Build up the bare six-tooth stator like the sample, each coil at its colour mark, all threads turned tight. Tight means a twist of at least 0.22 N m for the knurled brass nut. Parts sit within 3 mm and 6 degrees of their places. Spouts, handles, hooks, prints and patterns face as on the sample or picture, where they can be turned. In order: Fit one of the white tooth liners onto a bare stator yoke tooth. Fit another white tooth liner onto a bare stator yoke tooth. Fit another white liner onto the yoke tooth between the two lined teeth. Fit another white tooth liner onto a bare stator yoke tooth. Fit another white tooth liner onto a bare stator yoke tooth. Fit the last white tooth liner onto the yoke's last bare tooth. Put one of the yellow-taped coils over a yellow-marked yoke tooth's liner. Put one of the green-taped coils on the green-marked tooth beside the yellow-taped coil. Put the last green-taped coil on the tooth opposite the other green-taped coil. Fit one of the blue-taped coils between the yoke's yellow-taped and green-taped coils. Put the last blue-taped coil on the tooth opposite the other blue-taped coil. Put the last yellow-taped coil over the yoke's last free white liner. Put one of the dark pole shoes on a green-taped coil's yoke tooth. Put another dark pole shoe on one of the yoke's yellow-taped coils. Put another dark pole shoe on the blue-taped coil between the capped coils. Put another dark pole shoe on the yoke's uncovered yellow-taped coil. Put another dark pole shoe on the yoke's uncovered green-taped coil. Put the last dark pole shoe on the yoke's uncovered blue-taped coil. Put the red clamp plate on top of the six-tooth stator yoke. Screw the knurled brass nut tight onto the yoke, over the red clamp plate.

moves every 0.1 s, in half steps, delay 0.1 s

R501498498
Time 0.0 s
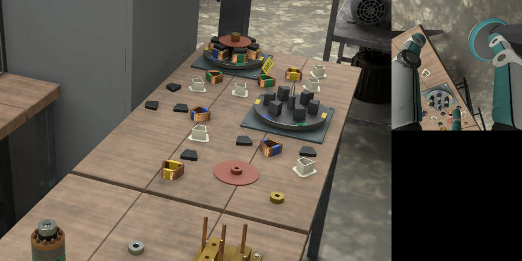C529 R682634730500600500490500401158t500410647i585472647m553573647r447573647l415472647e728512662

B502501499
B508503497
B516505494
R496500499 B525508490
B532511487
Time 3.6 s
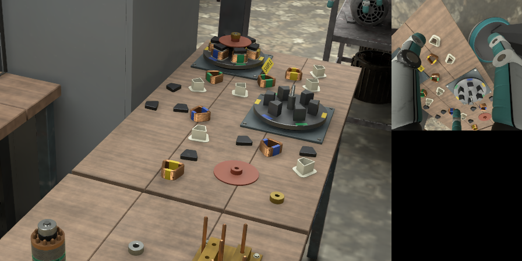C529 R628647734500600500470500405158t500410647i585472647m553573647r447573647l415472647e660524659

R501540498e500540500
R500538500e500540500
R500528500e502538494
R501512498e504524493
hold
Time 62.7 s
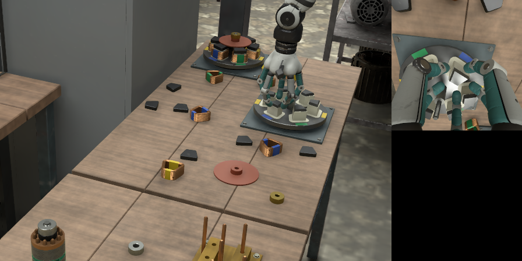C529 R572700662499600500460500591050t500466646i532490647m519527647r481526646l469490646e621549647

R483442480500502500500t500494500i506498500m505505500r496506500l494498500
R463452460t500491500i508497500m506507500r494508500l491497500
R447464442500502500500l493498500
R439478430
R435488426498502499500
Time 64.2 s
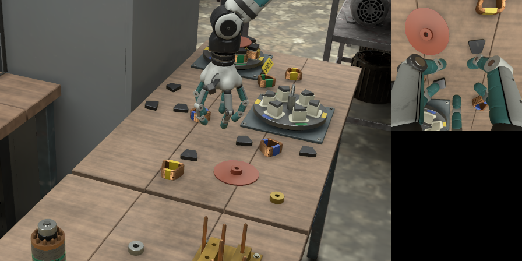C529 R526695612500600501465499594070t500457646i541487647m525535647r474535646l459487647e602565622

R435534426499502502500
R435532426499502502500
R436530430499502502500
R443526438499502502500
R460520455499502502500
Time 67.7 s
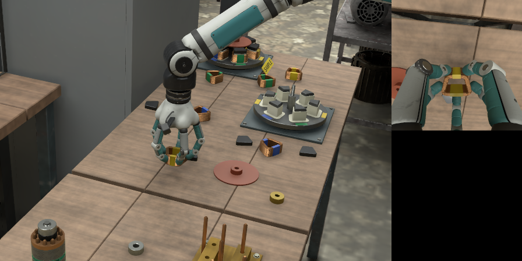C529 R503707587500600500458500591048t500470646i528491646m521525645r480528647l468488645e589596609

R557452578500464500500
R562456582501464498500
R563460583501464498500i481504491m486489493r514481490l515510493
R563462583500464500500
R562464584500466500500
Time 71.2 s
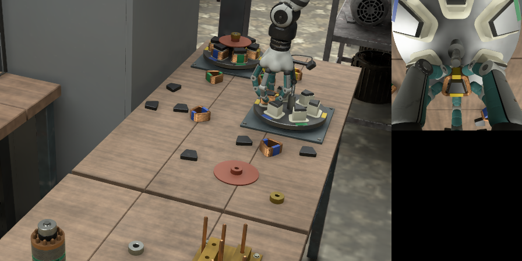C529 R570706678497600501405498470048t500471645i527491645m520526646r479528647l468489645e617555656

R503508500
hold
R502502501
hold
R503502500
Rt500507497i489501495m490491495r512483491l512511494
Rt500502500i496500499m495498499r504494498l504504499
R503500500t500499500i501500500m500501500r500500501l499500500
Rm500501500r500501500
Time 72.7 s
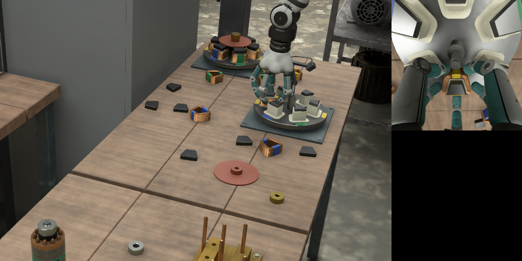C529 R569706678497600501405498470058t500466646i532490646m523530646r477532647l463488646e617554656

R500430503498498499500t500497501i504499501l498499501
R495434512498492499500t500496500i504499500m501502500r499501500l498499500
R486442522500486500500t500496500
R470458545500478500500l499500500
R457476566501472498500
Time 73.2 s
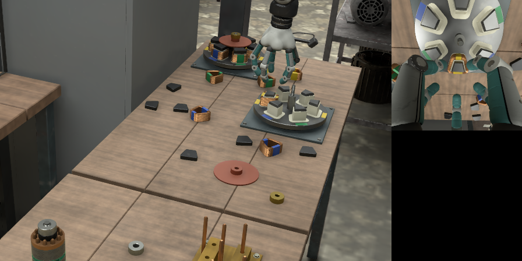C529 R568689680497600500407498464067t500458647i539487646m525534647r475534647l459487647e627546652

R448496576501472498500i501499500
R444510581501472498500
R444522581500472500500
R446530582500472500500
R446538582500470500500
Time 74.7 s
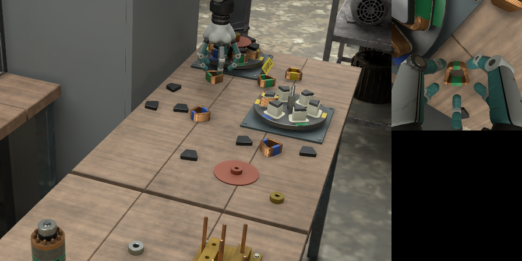C529 R529709735500600500456500410069t500457647i541486646m525534647r475535647l458487647e602599682

hold
hold
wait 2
R500496497
hold
hold
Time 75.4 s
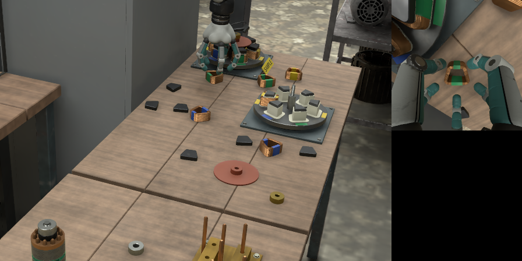C529 R528709735500600500456500410069t500457647i541486646m525534647r475535647l458487647e602599682

hold
R503510500
R501520498
R501526498
R501526498t500502500i499501500m499499500r501498500l502500500
R503520500t500501500
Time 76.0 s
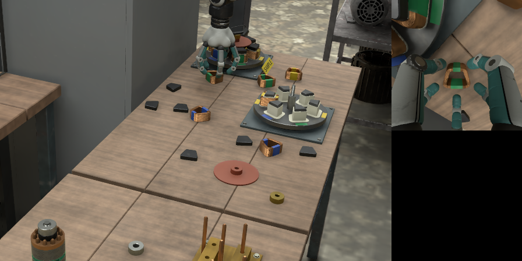C529 R528713735500600500456500410069t500457647i541486646m525534647r475535647l458487647e601602682

R503514500t500505499i493502499m495494498r505494498l508502498
Rt500501500i499500500m499499500r501499500l501501500
Rt500501500i498500500m499498500r501498500l502501500
Rt500506499i493502498m496494498r505493498l507503498
Rt500501500i500500501m500500501r500499500l501500500
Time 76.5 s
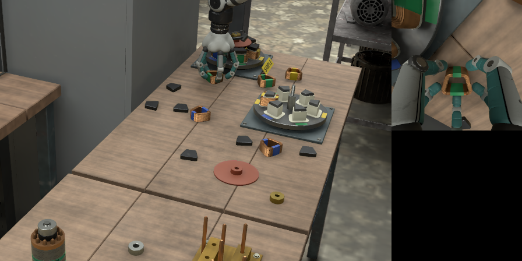C529 R528717735500600500456500410062t500460646i538488646m523532646r477531646l462488646e601605682

Rt500503501i498501501m501501501r501498501l502501501
Rt500503501i498501501m501502501r501498501l498499501
Ri496502500
Rt500505500i495502500r503496500
Rt500505500i495501500r501500500l499500500
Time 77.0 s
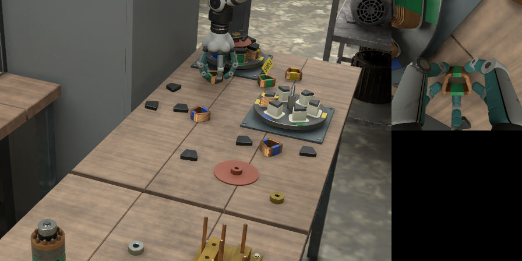C529 R528716735500600500456500410055t500466647i533489647m523531647r480527647l464488647e601605682

Rt500502499i498501499m498498499r502498499l503501499
Rt500507497i490503496m493491497r507491496l511504497
Rt500512494i483505492m488484493r512483491l518506493
R501496498t500515493i480507490m487483491r514480489l519507492
R501484498t500514494m488485492
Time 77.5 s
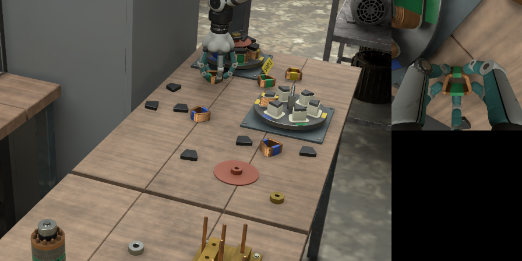C529 R528717735500600500456500410049t500469646i530491646m521527646r480526646l468488645e601605682

R503468497500502500500i482506492m488487493r515481489
R508456494500510500500r514482490l516508493
R513450490500520500500i482505492m487488494
R523450483500528500500
R532454472500532500500
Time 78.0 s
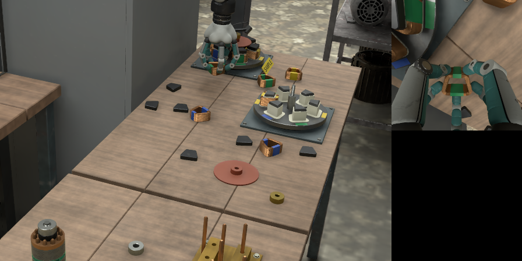C529 R530707734500600500447500415049t500470646i529491645m521527645r480527647l469488645e602597681

R537458466500536500500
R540460466500536500500m486488493l515509493
R540464466500536500500
R540466466500536500500
R540470466500536500500
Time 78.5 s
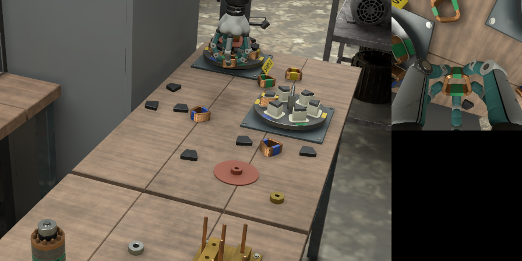C529 R540697725500600501421500438049t500470645i529491645m521527646r480527647l469488645e608577676

R540472466500536500500
R540476466500536500500t500512495i482504492m485489493r514481489l515510493
R540478466500536500500
R540482466499536502500
R540484466499536502500
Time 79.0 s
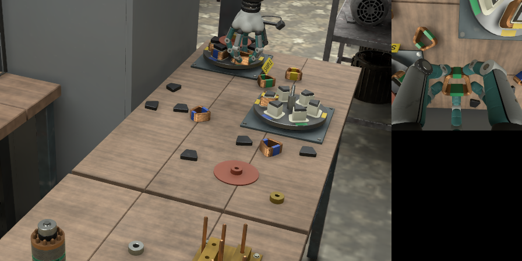C529 R551691715499600502405500469049t500470645i529491645m521527646r480527647l469489645e615564670

R541486467498536499500
R540490466498534499500
R540494466500534500500m485489493r515481489l515511493
R540496466500536500500
R539498467500536500500
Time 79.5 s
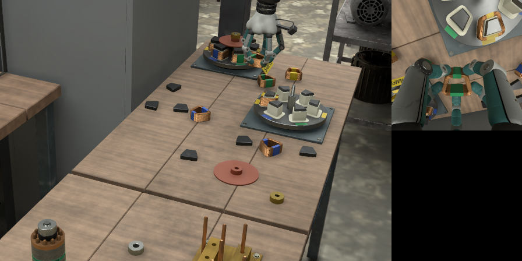C529 R561689706499600501400499503049t500470645i529491645m521527646r480527647l468489645e622555665

R540502466500536500500
R540504466500536500500i483503493m484489493l515512493
R540506466500536500500
R541510467499536502500
R540514468499536502500
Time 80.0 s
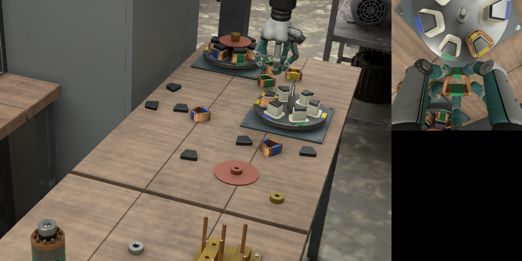C529 R572690696500600502407499537049t500470645i529491645m521527646r480527647l468489645e626549660

R537516469500536500500
R533518470500534500500
R527518478500528500500
R517516486500522500500
R508508494500514500500t500511496i484502493m483490492r515480488l516512492
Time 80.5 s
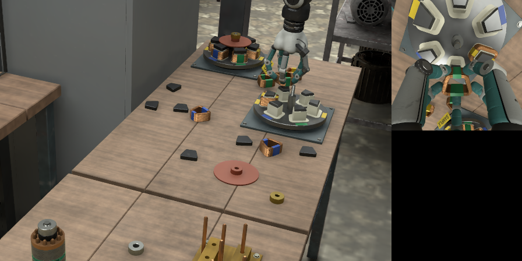C529 R580696689500600502423499564049t500470645i529491645m521527646r480527647l468489645e628548658

hold
hold
R503500500
R503506500500498500500
R503512500
R503516500
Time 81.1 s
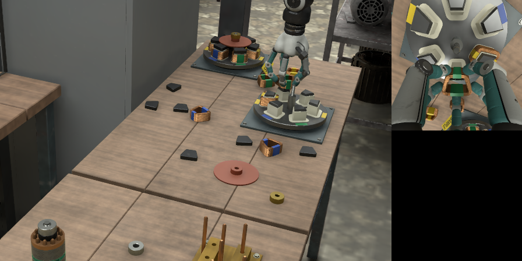C529 R581697688500600502426499567049t500470646i529491645m520527646r480527647l468489645e627548659

R503518500
R503520500
R503522500t500510496i485502494m483490492r516480488l516513492
R503522500
R503520500
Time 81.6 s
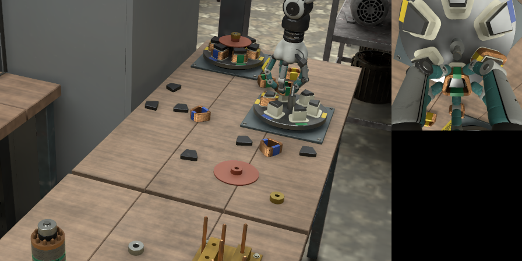C529 R581703688500600502425499567049t500470646i529491645m520528646r480527647l468489645e623552661

R502516501
R502512501
R501508498
hold
hold
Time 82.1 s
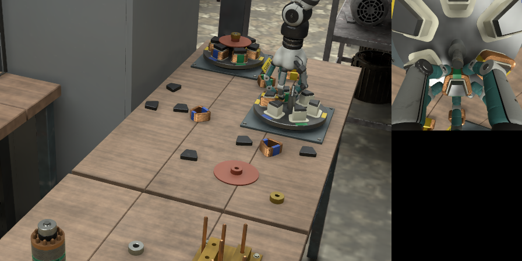C529 R581708688500600502425499567049t500470646i529491645m520527646r480527647l468489645e621554663

Rt500507497i489501496m489490495r512484491l512510494
R502500501t500502499i496501499m495497499r504494498l504504499
Rt500499500i501500500m500501500r500500501l499500500
Rm500501500r500501500
R503500500i501500500m500501500r500501500
R503496500t500499500i501500500m500501500l499500500
R503474500t500497500i503499500m501503500r499502500l497500500
R503452500t500492500i507498500m503506500r497504499l494499500
R503436500
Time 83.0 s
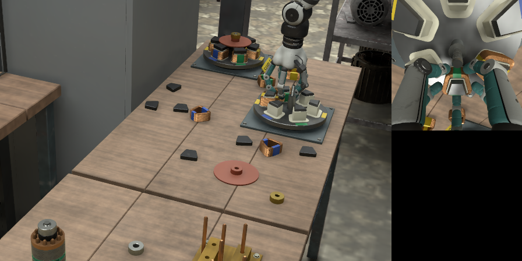C529 R581706688500600502425499567055t500467646i531490646m522529646r478530647l465488646e622553662

R502432501t500497501i503499501m501502501r500500499l498500501
R498438512499506502500t500497501i504499501m502502501r499502500l497499501
R495452527499512502500t500496500i504499500m502502500r498502500l496499500
R489474553500516500500t500496500i504499500m501502500l498499500
R485496576498518499500m500501500
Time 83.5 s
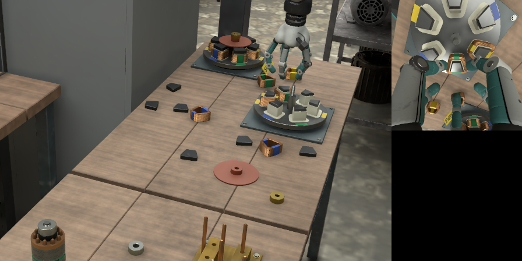C529 R580690691499600502428498570067t500459647i538488646m526535647r476533646l460487646e632545657

R482518589498520499500m499499500
R480532594500522500500
R480544594500522500500
R480550594500520503500
R482552589500520503500
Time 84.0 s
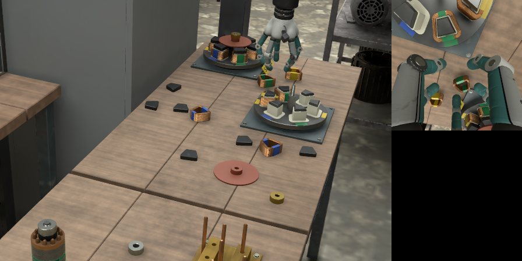C529 R574695715500600500443500582069t500457647i540487646m525535647r474534646l459487646e625556671

R484550581500520500500
R488544558500518500500
R493534533502514501500
R498516514
hold
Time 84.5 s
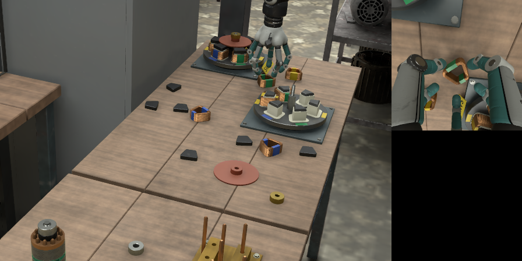C529 R570708734500600499458501591069t500457647i540487646m525535647r474534646l459487646e620571684

R501498498
hold
R501500498
R501508498
R501520498
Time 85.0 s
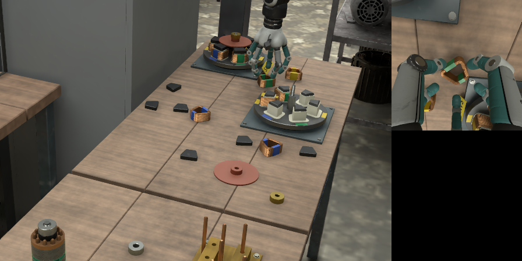C529 R570709734500600500459500591069t500457647i540487646m525535647r474534646l459487646e619572684

R501526498
R500526500t500502500i499500500m499499500r501499500l501500500
R501520498t500501500i500500501r501500500
R503512500t500505499i494502499m496495499r504495499l506502499
R503504500t500501500i499500500m499499500r501500500l501500500
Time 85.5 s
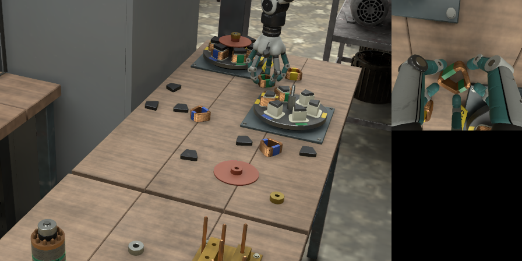C529 R570716734500600500459500591067t500459647i540487647m524534647r475534646l459487646e618576686

Ri499500500
Rt500505499i493502499m496494499r504495499l506502499
Rt500501500i499500500m500499500r500499500l500500501
Rt500504500i497501500m498497500r502497500l503501500
R501498498t500503501i501500501m498497501r502497501l499500501
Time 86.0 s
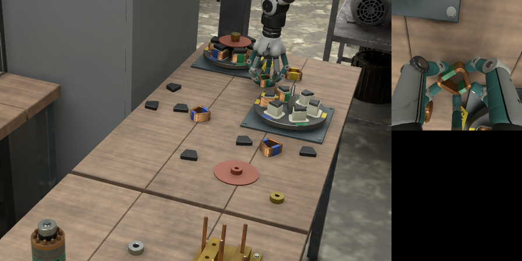C529 R570717734500600500459500591058t500463646i536488646m522530646r478530646l463488646e617577686

Rt500504500l499500500
Rt500505500m497496500r502497500
Rt500505500i501500500m497495500r503496500
Rt500499500m499499500r503496500
Rt500504498i492502498m495494497r504495498l507502498
Rt500511495i484505494m491487493r508488494l515505495
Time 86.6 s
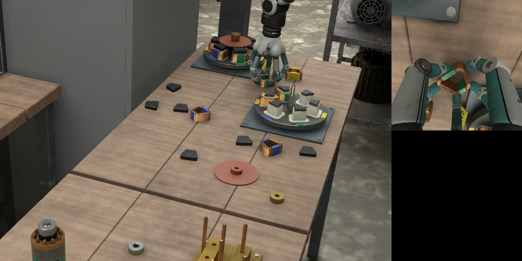C529 R570716734500600500459500591050t500466647i537488647m519526647r481527647l462488646e617577686

Rt500517493i478507491m487482489r512483490l521507492
Rt500517493
R501494498i483503493m488484491r511485492l517503494
R501484498t500516493r511486492l516502494
R503470497l517501494
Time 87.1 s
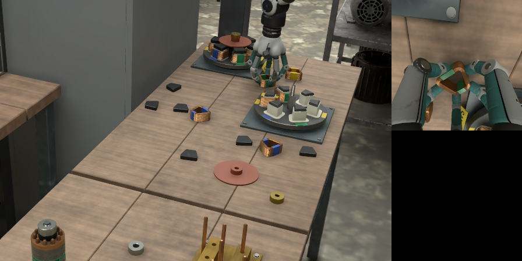C529 R570716734500600500459500591046t500467646i531492645m518524646r481524646l467491645e617577686

R505458488500502500500
R507448477500504500500
R511444454500506500500i483501493m489485492l517501494
R515442434498506499500
R519442422498506499500
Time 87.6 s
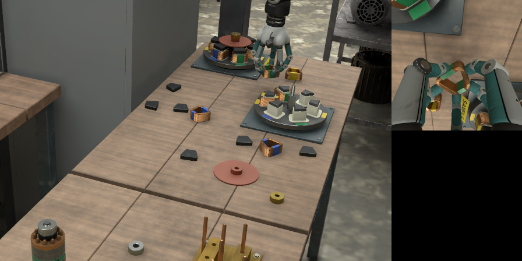C529 R572704727500600500462500592046t500466647i531491645m518524646r481524645l467491645e621567681

R519444419500506500500
R519448416500506500500t500517493i483500494r512487493l517500494
R520450418497506500500
R520454418497506500500
R520460418498506499500i482500493l518499494
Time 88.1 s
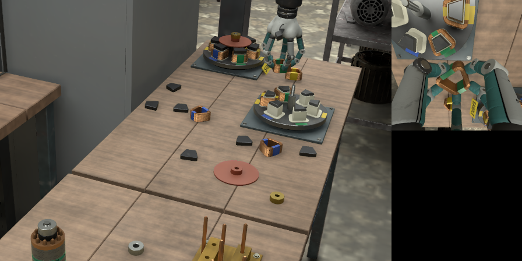C529 R577690704499600500467500594046t500466647i532491646m518523646r482524645l467490645e628551666

R520468418498506499500
R520476418498506499500
R519486419497506500500i482500493m489487493r511488493
R519496419497506500500
R521510420498506499500
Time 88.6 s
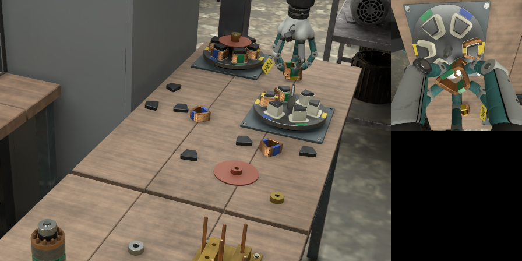C529 R582684681500600499473501596046t500466647i532490646m518523646r482524645l467490645e636541652

R521522420498506499500i482499493l518498493
R519532422497506500500
R518542429497506500500
R514542449
R509536471499502502500
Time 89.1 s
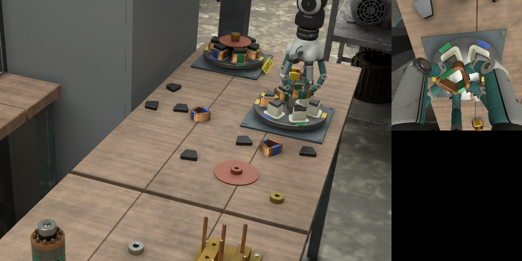C529 R586693660501600498478502598046t500466647i532490646m518523646r482524645l467490645e634541645

R505520488499502502500t500518492i481499492m489488493r511489493l519497493
R504506498
hold
hold
Ri481498493m489489494r511490494
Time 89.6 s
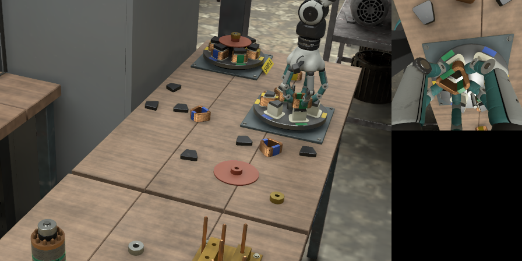C529 R587697658500600498479502598046t500466647i531490646m518523646r482524645l467489645e630543645

hold
hold
R503498503
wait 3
R502500501t500519492i480498492m490489494r510491495l519496493
R500504503497502500500
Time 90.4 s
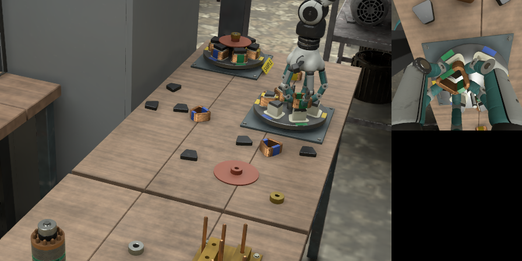C529 R587697658500600498479502598046t500466647i532490646m518523646r482524645l467489645e630543645

R500510503
R503516503500500500500
R503518500
R503520500
R503522500i480497492m490490495
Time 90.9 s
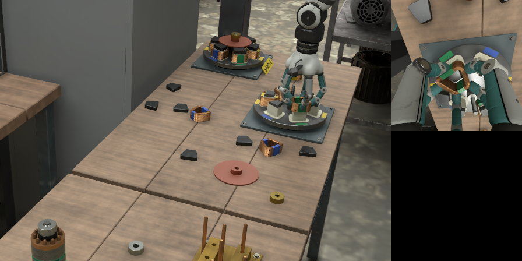C529 R587701658500600497480503598046t500466647i531490646m518523646r482524646l467489645e626545646

R502522501
R502520501
R502516501
R502512501
R503508500
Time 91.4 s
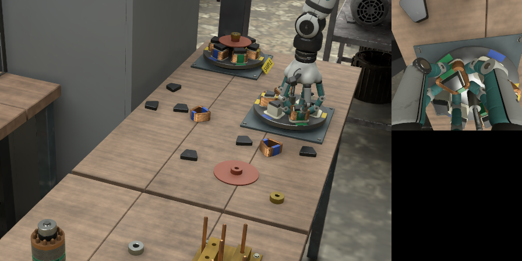C529 R587707658500600497480503598046t500466647i531490646m518523646r482524646l467489645e621549648

hold
R503502500
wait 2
Rt500510496i490500497m495495498r505495498l510500497
R503500500t500501500i499500500m500499500r500499500l501500500
Rt500499500i501500500m500501500r500501500l499500500
Rm500501500r500501500
Rt500500499i500499500m500501500r500501500l500499500
R503496500t500499500i501499500m501501500r499501500l500499500
